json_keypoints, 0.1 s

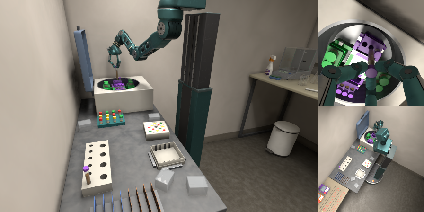R 280 -533 303, 0 0 -100, -100 9 0, 15, tips 0 -15 152, 14 8 152, -14 8 152. Base. Camera 526 893 610, -37 -83 -42, -92 40 3
{"arm": {"points": [279.1, -533.5, 423.3, 297.1, -534.9, 303.4, 261.9, -531.8, 303.2], "thumb": [0.0, -15.1, 151.7], "index": [14.0, 8.1, 152.1], "middle": [-14.4, 8.3, 151.9]}, "base": [0.0, 0.0, 0.000]}

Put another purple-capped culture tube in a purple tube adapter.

{"arm": {"points": [281.2, -533.1, 417.1, 291.1, -534.6, 297.1, 270.6, -532.7, 297.2], "thumb": [0.0, -7.9, 148.2], "index": [3.4, 1.3, 146.6], "middle": [-4.1, 2.7, 146.4]}}
